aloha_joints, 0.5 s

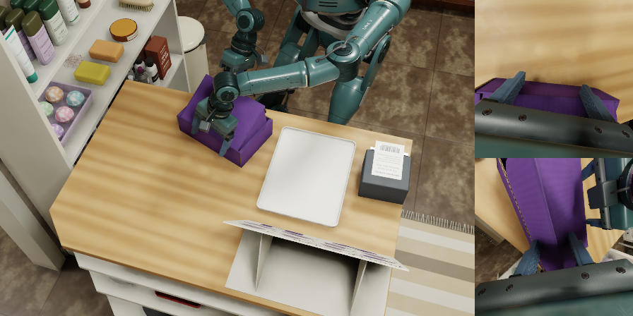R joints 118 13 -117 103 -99 63 2, 504 -11 943, 51 1 -86, 86 2 51, 49. L joints 90 8 -94 51 -90 69 43, 644 26 882, 25 -17 -95, -2 -99 17, 95. Torso joints 324. Base. Camera 1246 690 2051, -42 -39 -82, -63 77 -4
[1.569, 0.137, -1.644, 0.890, -1.574, 1.210, 0.759, 0.86, 2.061, 0.228, -2.042, 1.798, -1.730, 1.103, 0.030, 0.44, 0.324, 0.000, 0.000, 0.000]

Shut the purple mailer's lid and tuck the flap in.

[1.566, 0.138, -1.646, 0.894, -1.574, 1.208, 0.759, 0.86, 2.038, 0.207, -2.102, 1.862, -1.890, 1.070, 0.186, 0.51, 0.325, 0.000, 0.000, 0.000]
